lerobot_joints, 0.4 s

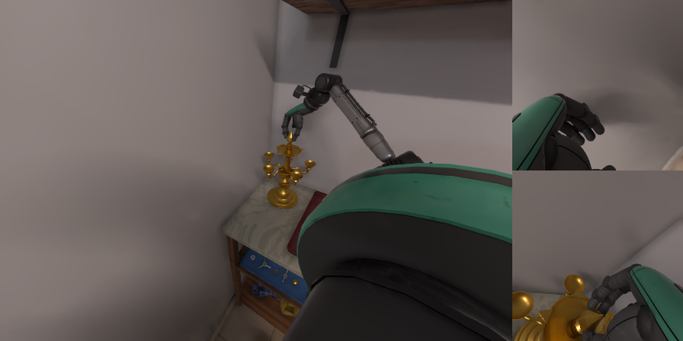R joints 4 72 31 82 72 -86 -2, 409 -615 331, -3 10 -99, 97 -23 -6, 22, tips 13 28 124, 24 64 125, 6 66 125, -10 43 56, -22 41 51. L joints -41 12 0 132 3 -54 6, 267 230 -13, -3 4 -100, -100 4 3, 39, tips 15 -20 124, 21 -74 125, 4 -74 126, -12 -75 122, -28 -76 109. Torso joints 378. Base. Head -46 34. Camera 69 -64 604, 57 -59 -57, -72 -70 1
{"right_j1.pos": 3.8, "right_j2.pos": 72.4, "right_j3.pos": 31.3, "right_j4.pos": 82.3, "right_j5.pos": 72.0, "right_j6.pos": -85.9, "right_j7.pos": -2.1, "right_grip.pos": 23, "right_thumb_x.pos": 13.2, "right_thumb_y.pos": 27.5, "right_thumb_z.pos": 124.2, "right_index_x.pos": 23.7, "right_index_y.pos": 64.3, "right_index_z.pos": 125.0, "right_middle_x.pos": 6.4, "right_middle_y.pos": 65.5, "right_middle_z.pos": 124.5, "right_ring_x.pos": -10.2, "right_ring_y.pos": 42.7, "right_ring_z.pos": 56.2, "right_little_x.pos": -21.8, "right_little_y.pos": 41.4, "right_little_z.pos": 51.0, "left_j1.pos": -41.1, "left_j2.pos": 11.7, "left_j3.pos": 0.2, "left_j4.pos": 131.8, "left_j5.pos": 2.9, "left_j6.pos": -54.4, "left_j7.pos": 6.2, "left_grip.pos": 41, "left_thumb_x.pos": 14.8, "left_thumb_y.pos": -19.6, "left_thumb_z.pos": 124.3, "left_index_x.pos": 21.0, "left_index_y.pos": -73.6, "left_index_z.pos": 125.4, "left_middle_x.pos": 4.1, "left_middle_y.pos": -73.6, "left_middle_z.pos": 125.5, "left_ring_x.pos": -12.4, "left_ring_y.pos": -74.6, "left_ring_z.pos": 121.7, "left_little_x.pos": -27.6, "left_little_y.pos": -76.5, "left_little_z.pos": 109.2, "t1.pos": 377.7, "forward.pos": 0.0, "left.pos": 0.0, "turn_left.pos": 0.0, "pan.pos": -45.7, "tilt.pos": 34.1}

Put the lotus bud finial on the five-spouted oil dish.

{"right_j1.pos": 1.3, "right_j2.pos": 74.1, "right_j3.pos": 26.3, "right_j4.pos": 95.4, "right_j5.pos": 48.0, "right_j6.pos": -94.3, "right_j7.pos": 55.2, "right_grip.pos": 8, "right_thumb_x.pos": 17.9, "right_thumb_y.pos": 44.0, "right_thumb_z.pos": 119.3, "right_index_x.pos": 22.6, "right_index_y.pos": 57.4, "right_index_z.pos": 123.2, "right_middle_x.pos": 6.2, "right_middle_y.pos": 57.8, "right_middle_z.pos": 121.6, "right_ring_x.pos": -10.4, "right_ring_y.pos": 43.0, "right_ring_z.pos": 56.1, "right_little_x.pos": -21.0, "right_little_y.pos": 40.6, "right_little_z.pos": 51.6, "left_j1.pos": -41.0, "left_j2.pos": 11.7, "left_j3.pos": 0.2, "left_j4.pos": 131.8, "left_j5.pos": 2.9, "left_j6.pos": -54.5, "left_j7.pos": 6.2, "left_grip.pos": 41, "left_thumb_x.pos": 14.8, "left_thumb_y.pos": -19.3, "left_thumb_z.pos": 124.5, "left_index_x.pos": 20.9, "left_index_y.pos": -73.8, "left_index_z.pos": 125.5, "left_middle_x.pos": 4.1, "left_middle_y.pos": -73.7, "left_middle_z.pos": 125.2, "left_ring_x.pos": -12.5, "left_ring_y.pos": -75.0, "left_ring_z.pos": 121.7, "left_little_x.pos": -27.5, "left_little_y.pos": -76.6, "left_little_z.pos": 109.1, "t1.pos": 377.7, "forward.pos": 0.2, "left.pos": 0.1, "turn_left.pos": 0.0, "pan.pos": -45.7, "tilt.pos": 34.1}
